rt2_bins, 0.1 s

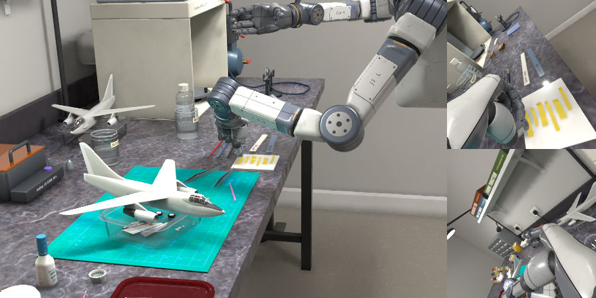R 435 -45 327, 1 100 2, 100 -1 0, 96, tips 15 -12 123, 21 106 124, 4 106 125, -13 107 122, -28 104 102. L 453 102 14, 0 -13 -99, -13 98 -13, 0, tips 17 -39 106, 19 -51 108, 6 -45 63, -10 -42 57, -22 -42 51. Camera 130 1482 505, 24 -92 -32, -97 -24 -4

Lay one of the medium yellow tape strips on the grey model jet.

0 128 128 128 128 128 128 0 128 128 128 128 128 128 128 128 128 128 128 128 128 128 128 128 128 129 117 128 128 255 128 128 128 128 129 127 128 128 128 128 128 128 128 128 128
